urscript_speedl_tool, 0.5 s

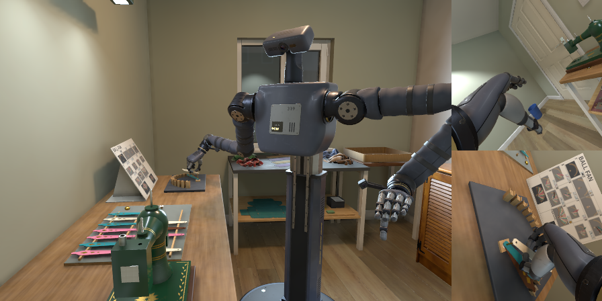R -197 401 1693, -15 98 16, -73 0 -69, 6, tips 17 32 107, 18 61 108, 6 44 69, -10 41 62, -21 40 56. L 394 306 690, -43 70 -57, 42 72 56, 96, tips 15 12 123, 21 -106 124, 4 -106 125, -13 -107 122, -28 -104 102. Base. Camera 459, 0 16 99, 100 1 0

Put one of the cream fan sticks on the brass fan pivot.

speedl(in_tool([0.004, 0.000, 0.015, 0.00, 0.00, 0.00]), a=5) # right
rq_move(245) # right
set_thumb([0.000, 0.000, 0.000]) # right
set_index([0.000, 0.000, 0.000]) # right
set_middle([0.000, 0.000, 0.000]) # right
set_ring([0.000, 0.000, 0.000]) # right
set_little([0.000, 0.000, 0.000]) # right
speedl(in_tool([0.000, 0.000, 0.000, 0.00, 0.00, 0.00]), a=5) # left
rq_move(0) # left
set_thumb([0.000, 0.000, 0.000]) # left
set_index([0.000, 0.000, 0.000]) # left
set_middle([0.000, 0.000, 0.000]) # left
set_ring([0.000, 0.000, 0.000]) # left
set_little([0.000, 0.000, 0.000]) # left
set_base([0.000, 0.000, 0.000])
